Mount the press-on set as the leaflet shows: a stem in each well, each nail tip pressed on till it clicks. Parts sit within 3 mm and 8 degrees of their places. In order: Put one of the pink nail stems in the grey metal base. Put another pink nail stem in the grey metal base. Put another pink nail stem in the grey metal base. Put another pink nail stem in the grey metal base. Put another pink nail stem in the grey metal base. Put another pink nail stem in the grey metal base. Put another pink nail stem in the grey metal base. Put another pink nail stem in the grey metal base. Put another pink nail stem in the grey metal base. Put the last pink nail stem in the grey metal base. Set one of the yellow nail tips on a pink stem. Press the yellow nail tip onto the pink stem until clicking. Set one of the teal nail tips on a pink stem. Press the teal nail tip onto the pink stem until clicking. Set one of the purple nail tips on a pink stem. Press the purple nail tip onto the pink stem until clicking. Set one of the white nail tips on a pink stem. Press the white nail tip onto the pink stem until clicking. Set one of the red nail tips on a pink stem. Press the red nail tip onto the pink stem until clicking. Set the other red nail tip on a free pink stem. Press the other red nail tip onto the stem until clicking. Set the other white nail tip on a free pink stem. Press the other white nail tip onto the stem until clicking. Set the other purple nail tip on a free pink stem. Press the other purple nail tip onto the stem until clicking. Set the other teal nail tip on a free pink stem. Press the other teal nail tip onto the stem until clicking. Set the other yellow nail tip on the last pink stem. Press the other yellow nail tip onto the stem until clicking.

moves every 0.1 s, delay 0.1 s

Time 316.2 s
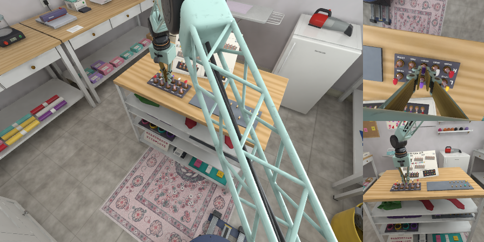C553 R482672464505599509414500551012e509531358

hold
hold
hold
hold
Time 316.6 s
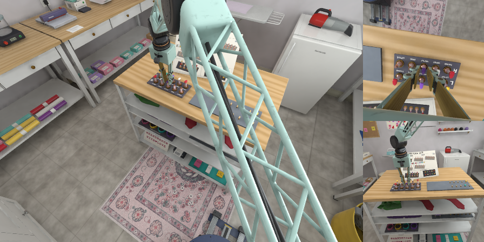C553 R482672464506599509414500551027e509531358

hold
R501494501
R502488503
R504487507
R505492510
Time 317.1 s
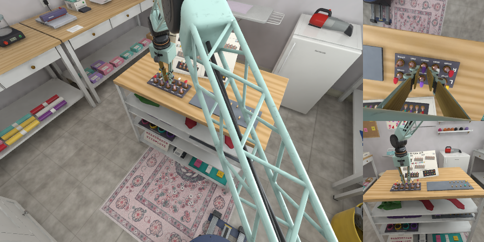C553 R483670465506599509414500551027e510530358

R504498507
hold
hold
R500500500500500500474
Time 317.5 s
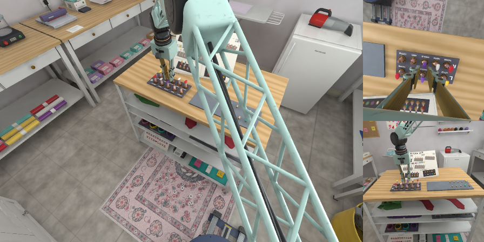C553 R484668467505599509414500551027e511531359

hold
hold
hold
hold
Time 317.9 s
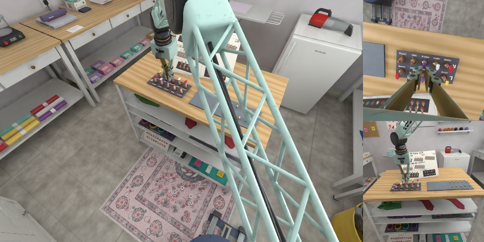C553 R484668467505599509414500551002e511531359

hold
hold
R500503501
R500506501
R500507500
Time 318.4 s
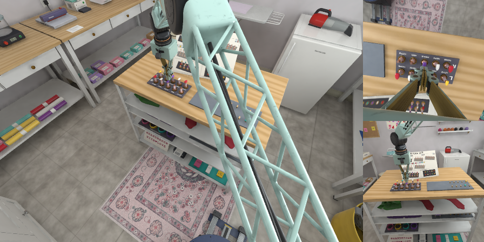C553 R484669468505599509414500551000e511532359

R500504500
R500503499
R500503500
hold
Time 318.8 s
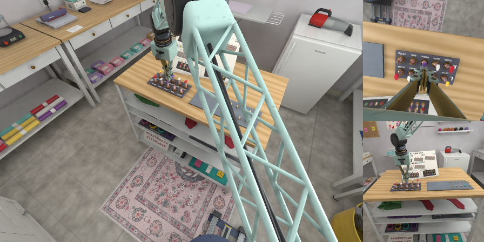C553 R484669467505599509414500551000e511533359

hold
R500505500
R500507500
R500510500
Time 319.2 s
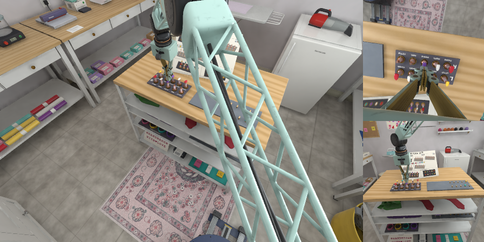C553 R484669468505599509414500551000e511533360

R500511500
R500512500
R501510499
R501506499
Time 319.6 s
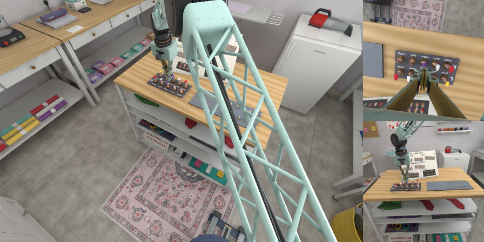C552 R484670468505600508414500551000e511534360

R500502499
R500501499
hold
hold
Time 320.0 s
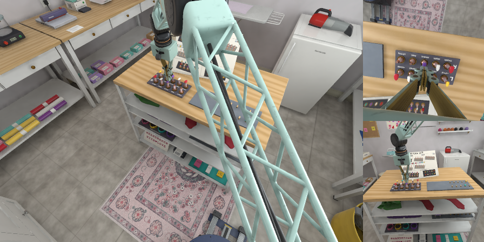C553 R484670468505599509414500551000e511533359

R506488496500500500520
R514476491
R527475482
R539488474
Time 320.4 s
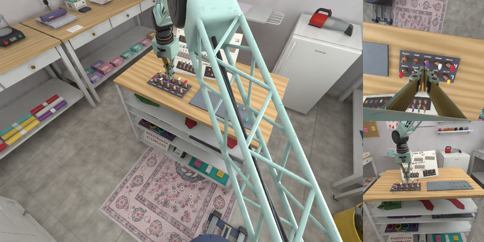C553 R488663465505599509414500551006e512527358

R546499470
R547499469
R546499469
R546500469
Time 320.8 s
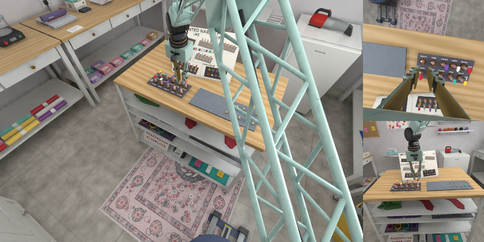C553 R506662453505599510414499551026e523511351

R547499469
R546500469
R547500470
R546500470
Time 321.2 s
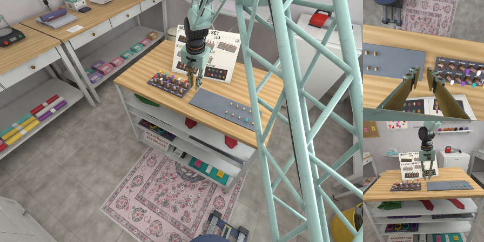C553 R528662438504599511414498551026e537497345

R546500469
R546500469
R546500469
R546499470
